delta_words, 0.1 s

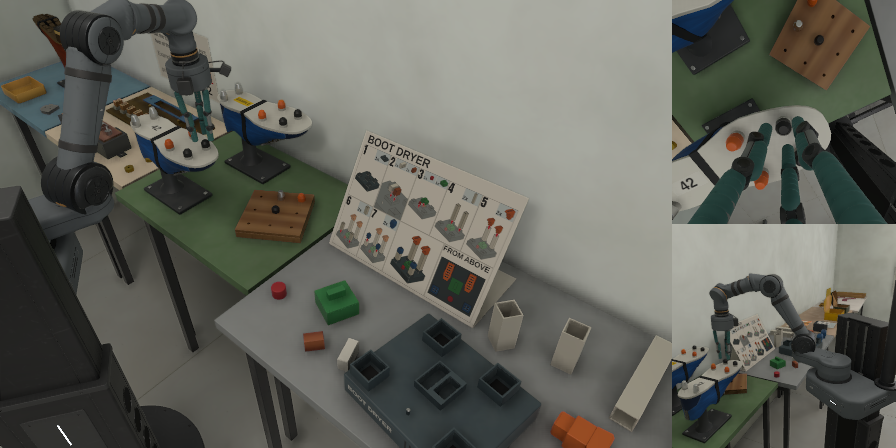R -375 724 1237, 0 100 0, 89 0 -46, 31. Base. Camera 992, -3 65 76, 100 4 0

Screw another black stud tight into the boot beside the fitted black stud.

R right 3 up 35 near 5 tipaway 0 open 33 B500500500
